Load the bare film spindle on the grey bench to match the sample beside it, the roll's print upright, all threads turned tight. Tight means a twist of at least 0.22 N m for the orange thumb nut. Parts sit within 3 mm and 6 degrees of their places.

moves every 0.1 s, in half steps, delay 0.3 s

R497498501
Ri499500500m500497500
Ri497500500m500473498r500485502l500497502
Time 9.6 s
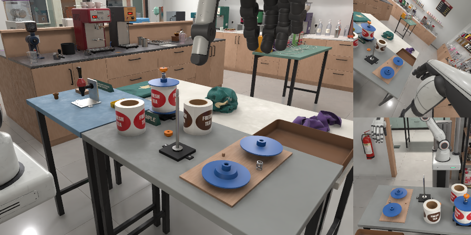C522 R525511350500600500568500574136t521485675i530648677m506649678r482650673l460647646e422480371

Ri494500500m501438479r501441491l502469509
Ri493500499m502424446r502417458l509424494
Rm503446440r503431425l510415454
Rm502478458r502470436l506447436
Rm501496484l501486452
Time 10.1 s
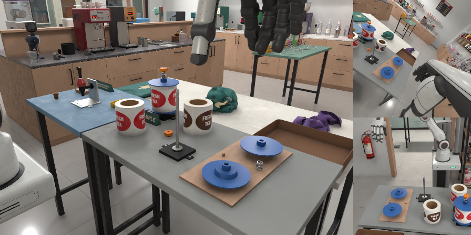C522 R525511350500600500568500574117t521484675i525648677m506599665r483606670l462625654e422480371

Rm500499491r501500492l500501482
Ri500501500m500500494r501500497l501502492
R501506509t500506501i500496500
R503520519502500501500t500511501i500490500
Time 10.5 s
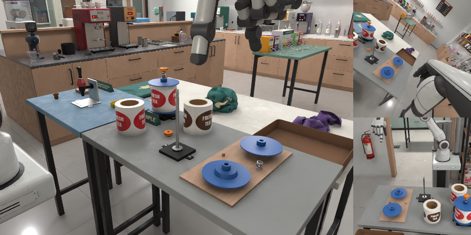C522 R525511350500600500568500574097t521484675i522643678m509562611r485557596l469554591e422480371

R506538533503502503500t500513501i500488500
R511556548504504506500t500513500i500489500
R513570557507504505500t500512500i500488500
R516576562509504506500t500512500i500488500
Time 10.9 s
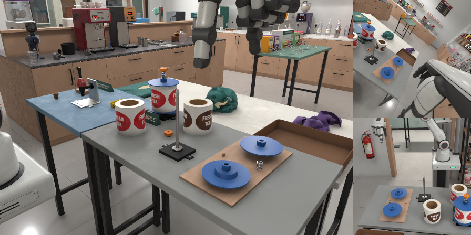C522 R526514352499600501568500573084t522493676i522635678m509562606r486557594l470555585e421479373

R515576564509504506500t500513500i500489500
R516576567507504505500t500512500i500489500
R515576569507504505500t500511500i500488500
R516574567507504505500t500510500i500488500
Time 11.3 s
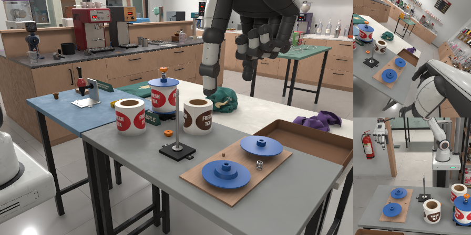C522 R529530365494600506570500571060t522509677i522620678m509562606r486557594l470555585e420477377

R516574567507504505500t500510500i500489500
R515572569509506506500t500510500i500495500
R516570571509506504500t500498500i499499500
R518568572507504503500t500509499i500488498m500500498r500501498l500500498
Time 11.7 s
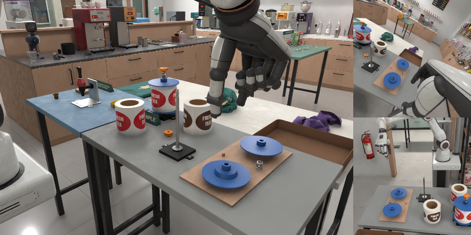C522 R533547380488599512572500569039t522523677i522605678m509562606r486557594l470555585e423478380

R516570571507504505500t500502500i500498500m500500499r499500500l500500499
R516574567509504506500t500505500m500500501
R516578562509506504500t500507499i500495499m500501500r499500500
R515584558507506503500t500501500i499501500m500500501r500500501
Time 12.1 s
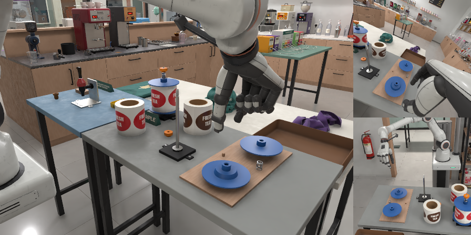C522 R537563396484597518574500567026t522531676i522596678m509562604r486557593l470555584e429481383

R513584553507504503500
R511586552509504506500
R511582548507506505500
R511576543507506503500i500501500
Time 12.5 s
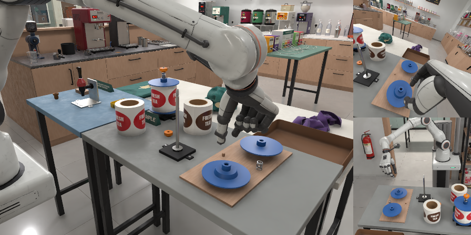C522 R541581410480595523576500564022t522535676i522596678m509562605r486557594l469555584e437487386

R508556533506504500500
R504538521504502500500
R502516512
hold
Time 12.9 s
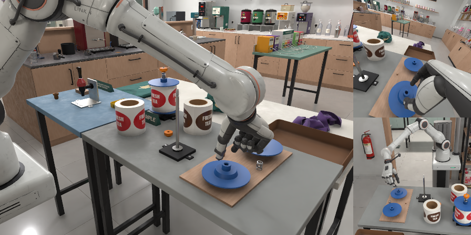C522 R543599420476592529578501562026t521533676i522599678m509562606r486557594l469555584e445494388

R497498501
hold
R498498499
hold
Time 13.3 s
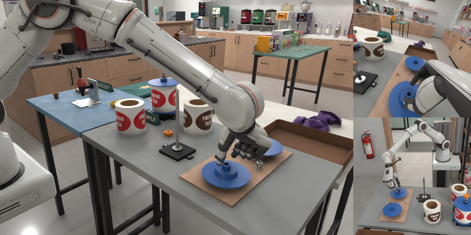C522 R544602422476592530579500562026t521533676i522599678m509562606r486557594l469555584e446495388

hold
R496496498
hold
R496496500
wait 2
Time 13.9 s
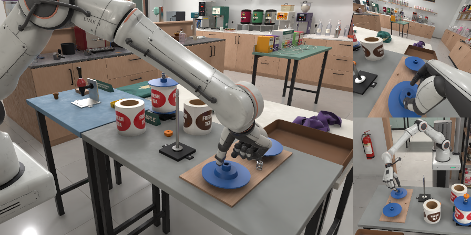C522 R544602422476592531579500562026t521533676i522599678m509562606r486557594l469555584e446495388

R497512501t500503500i500497500
R496526500t500508500i500491500
R496530500t500511500i500488500
R498524499t500511500i501488500
R497514501t500509500i500494500
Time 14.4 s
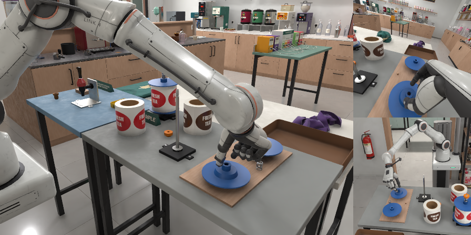C522 R543605422476592530579500562021t522536676i522596678m509562606r486557594l469555584e447496388

Rt500502499i500496498m500500499r500500499
R496502500t500510496i501487495m500500496r500501496l501501498
Rt501519493i503478492m500499495r500500496l501501496
Rt502523493i504477492m500500495r500500496
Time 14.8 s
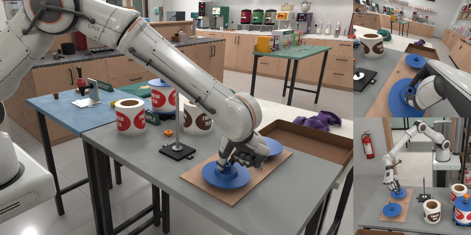C522 R544608422476592531579500562010t522544677i522588679m509562606r486557594l469555584e448497388

Ri504477492m500500495r500500496l501501496
R496498500m500500495r500500496l501501497
R496482500m500500496r500501496l501501497
R496462500m500500496r500501496l500501497
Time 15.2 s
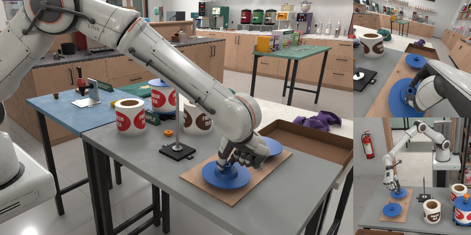C522 R544609422476592531579500562008t522544676i522586677m509562600r486557589l470557580e448497388

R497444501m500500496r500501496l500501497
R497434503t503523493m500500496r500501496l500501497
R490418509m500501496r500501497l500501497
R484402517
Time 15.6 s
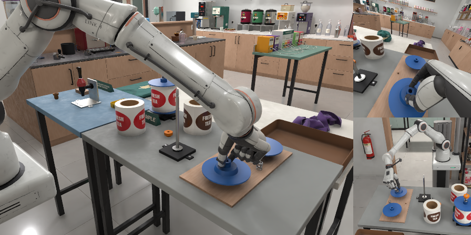C522 R543602423476592531579500561008t521544676i522586677m509562594r486558584l470558576e445494388

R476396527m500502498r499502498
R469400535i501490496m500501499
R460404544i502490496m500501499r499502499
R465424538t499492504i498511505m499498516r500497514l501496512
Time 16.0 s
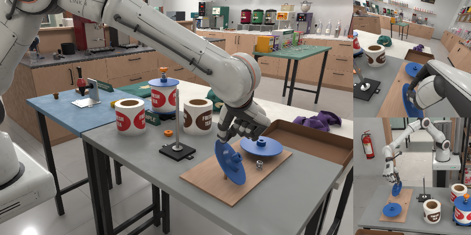C522 R541582426477592531579499561000t522557673i524573673m509563590r486559581l469559573e437486390

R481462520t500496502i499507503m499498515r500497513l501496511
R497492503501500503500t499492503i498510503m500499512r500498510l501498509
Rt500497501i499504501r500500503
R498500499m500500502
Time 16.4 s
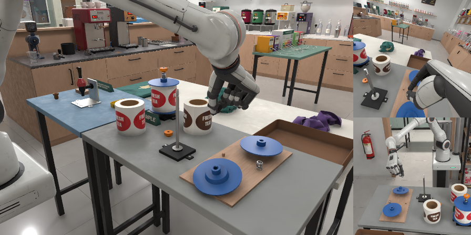C522 R534567433477593530579500561000t522552675i523580677m509561602r486557591l470555582e427479393

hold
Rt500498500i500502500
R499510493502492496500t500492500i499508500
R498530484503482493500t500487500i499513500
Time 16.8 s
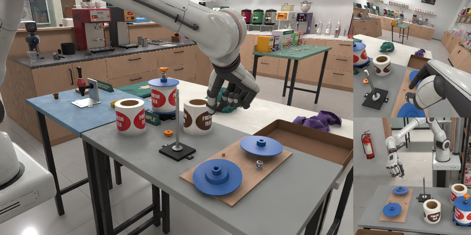C522 R535567433476592531579500561002t522549676i522584678m509562606r486557594l470556584e428480393

R496548477505474493500t500486500i499514500
R495558474506468491500
R495560474506466490500
R496558472506466490500
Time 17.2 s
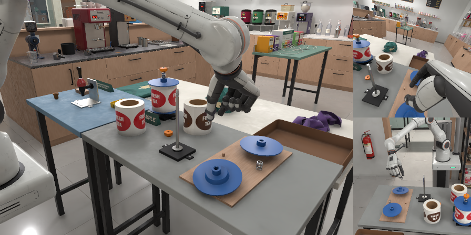C522 R534573430476593529571496570020t521537676i522596678m509562606r486557594l470556584e432483391

R496558472506466491500
R497556471506466491500
R495556470506466490500
R496554468506468490500
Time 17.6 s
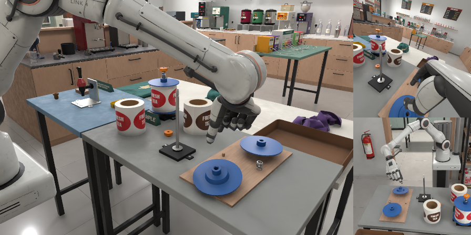C522 R534587424476593527549488586026t521533676i522600678m509562606r486557594l470556584e443492387

R495548470505472493500
R496536479504476495500
R496520488502486496500
hold
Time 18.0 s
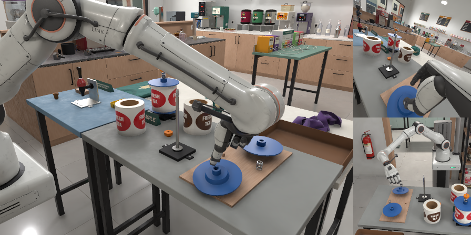C522 R534599417477594526526481595026t521533676i522600678m509562606r486557594l470556584e452503383

hold
R497498501
hold
hold
R501512503t500503500i500497500
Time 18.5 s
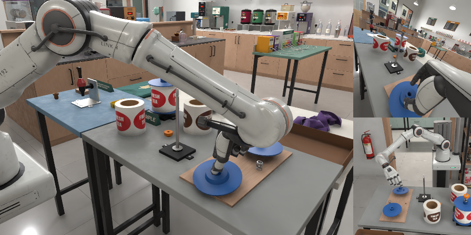C522 R533602416477594525519480596026t521533676i522600678m509562606r486557594l470556584e454506383

R505526504t500509500i500492500
R504530506t500511500i500489500
R502524505t500510500i500489500
R498512504t500509500i500494500
Rt500497500i500499500
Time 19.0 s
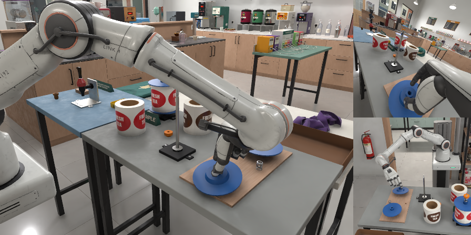C522 R535606416476594525520480596018t521538676i522595678m509562606r486557594l470556584e456509383

R497504501t500505498i501492497m500500498r500500498l500500499
Rt501514495i503482494m500499495r500500496l500500496
Rt502523493i504477492r500500496l501501496
Rm500500495r500500496l501501496
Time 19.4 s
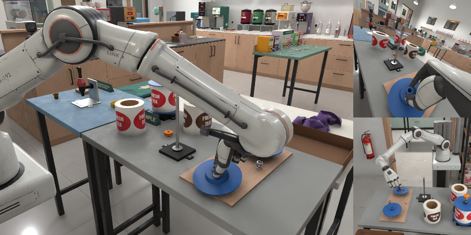C522 R535608417477594525520480596011t522543676i522589678m509562606r486557594l470556584e457510383

R496498500t501523493m500500495r500500496l501501496
R496482500r500501496
R496464500t501519494i502481494m500500496r500501496l500501497
R497446501t500516495i501484495m500500496r500501496l500501497
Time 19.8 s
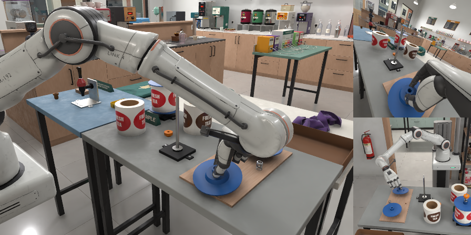C522 R535608417477594525520480596008t523544676i523586677m509561600r486557589l470557579e457510383

R497434503497498501500t500514496i501487496m500500496r500501496l500501497
R493416512495496502500t501516496i503484495m500500496r500501496l500501497
R487402523494494504500t501519495i503481494m500501496r500501497
R482396534493494506500t501521494i504479493r499502498l500501498
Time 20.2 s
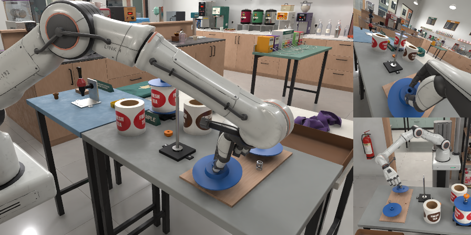C522 R535600417477594524520480596008t522544676i522586678m509562594r486558583l470558575e454506384

R476398542495494507500t501522493i503478492m500502498
R472400553495492507500r499502499
R469406556493494506500
R465412564493494506500
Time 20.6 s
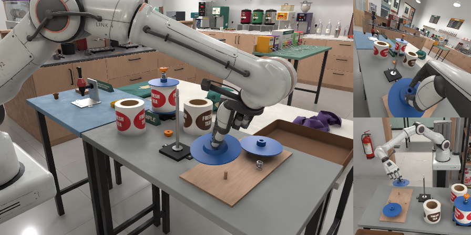C522 R532580422473594519516485598008t522544676i523586678m509562590r486559580l469559572e449498388

R462418567495494507500
R460424572495494507500
R458428576493494506500
R454438581493494506500
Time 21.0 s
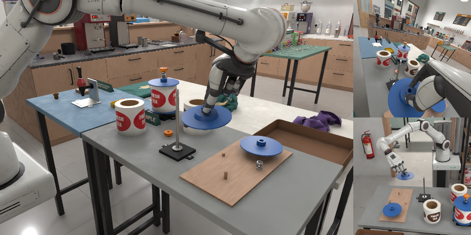C522 R525560435469594513512490599009t522544676i522586678m509564589r485560579l469559572e443491395

R452446586496494505500
R452468586496494505500
R454486583496494505500
R464508561496496505500
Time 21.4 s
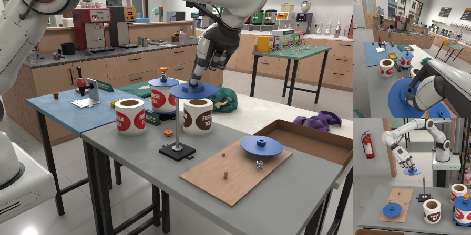C522 R516545452464593506508496600009t522544676i522586678m509564589r485560579l469559572e438487403

R476518538
R489514517
R497502503502500501500
R499498497
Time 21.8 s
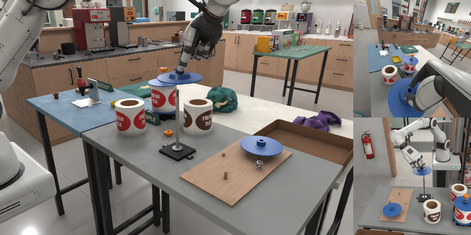C522 R508544468461592501504501600009t522544676i522586678m509564589r485560579l469559572e435486409

hold
hold
hold
R498508495
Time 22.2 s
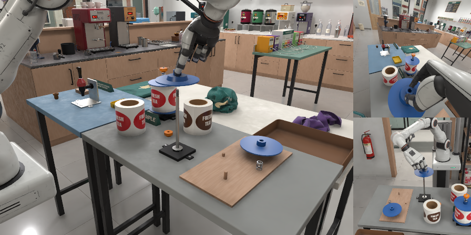C522 R507546469461592501504500600009t522544676i522586678m509564589r485560579l469559572e436487409

R497522492
R498528495
R499530497
R498530499
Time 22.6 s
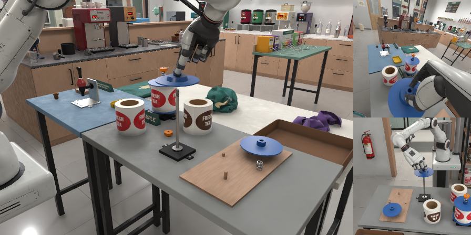C522 R507547469461592502504500600009t522544676i522586678m509564589r485560579l469559572e436486408

R496534498
R498542499
R498552499
R498564499
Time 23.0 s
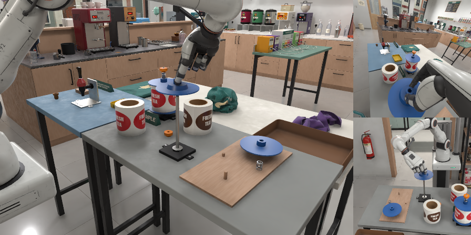C522 R507555468460592502504500600009t522544676i522586678m509564589r485560579l469559572e436487409

R498572499
R498578499
R498578499
R496576498
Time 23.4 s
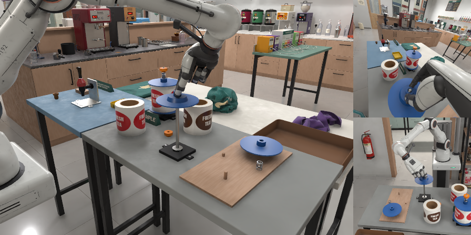C522 R507568468460592501504500600009t522544676i522586678m509564589r485560579l469559572e439489409

R496576498
R498574499
R499574497
R498562499
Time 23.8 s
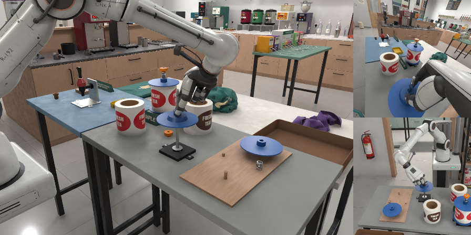C522 R507586468460592501504500600009t522544676i522586678m509564589r485560579l469559572e443493410

R498548499
R498534499
R498522499t500522493i504478492r500501500
R498510499
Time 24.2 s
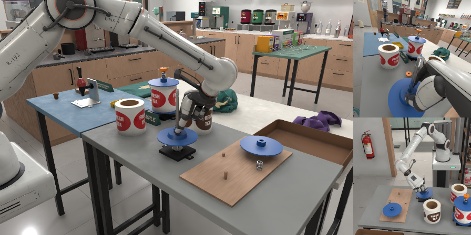C522 R507601468460592501504500600009t522544676i522586678m509564589r485560579l469559572e447498411

hold
R496500498
hold
Rt499520494i502484495
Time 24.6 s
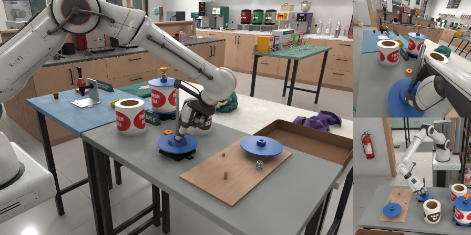C522 R507606468461592502504500600009t522545676i522586678m509564589r486561579l469559572e448499412

Rt499514497i502490498m500499504
Rt499495502i501512503m498498533r500499502l500500501
Rt498462504i504534504m497528573r500497504l501500503
Rt497452502i506551501m498574579r500497509l501498504
Rt498455498i506537499m500575549r500498506l501497510
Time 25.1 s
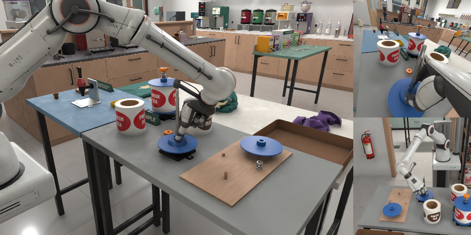C522 R507606468461592502504500600008t522545676i523588678m509562592r486561579l469559572e448499412

Rt501473495i507524496m502548513r500499504l501498505
Rt502484496i505513496m502522500r500500503l500499502
R498498499m501514500r500500503l500500502
R498498499t500501500i501501499m501505500r500500503
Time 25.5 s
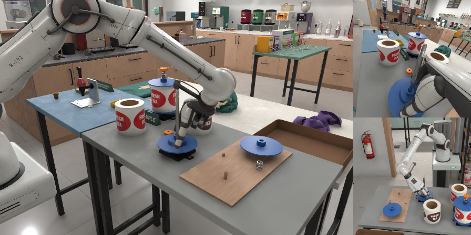C522 R507606468461592502504500600117t520496678i529637680m507632678r486558588l469557580e448499412

R504482500t500501500i501504499m500502500r500500503
R513462499i501506498r500500503l501500502
R515448500501500498500
R510442502500498496500t500499500l501499501
